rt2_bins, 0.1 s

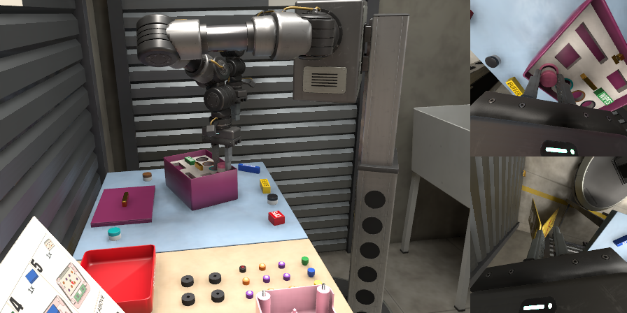R 461 -280 132, 0 0 -100, -84 54 0, 19. L 337 220 110, 0 0 -100, 98 -21 0, 31. Base. Camera -83 1327 553, 30 -89 -33, -95 -31 -2

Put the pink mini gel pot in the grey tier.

0 128 128 128 128 128 128 211 128 128 125 128 128 128 201 128 128 128
